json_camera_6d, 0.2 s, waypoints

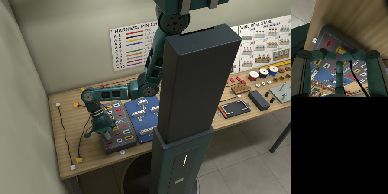R -189 184 1267, 14 61 78, -39 -69 61, 14, tips 0 -17 134, 12 7 133, -13 7 133. Base. Camera 1924, 2 -67 -75
{"arm": {"position": [-0.189, 0.184, 1.267], "rotation": [-0.911, 0.386, -0.146, -0.389, -0.689, 0.612], "gripper": 0.014, "thumb": [0.000, -0.017, 0.134], "index": [0.012, 0.007, 0.133], "middle": [-0.013, 0.007, 0.133]}, "base": [0.000, 0.000, 0.000]}

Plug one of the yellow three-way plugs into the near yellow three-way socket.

{"arm": {"position": [-0.191, 0.184, 1.269], "rotation": [-0.875, 0.471, -0.109, -0.396, -0.568, 0.721], "gripper": 0.022, "thumb": [0.000, -0.019, 0.136], "index": [0.017, 0.010, 0.136], "middle": [-0.017, 0.010, 0.136]}, "base": [0.000, 0.000, 0.000]}
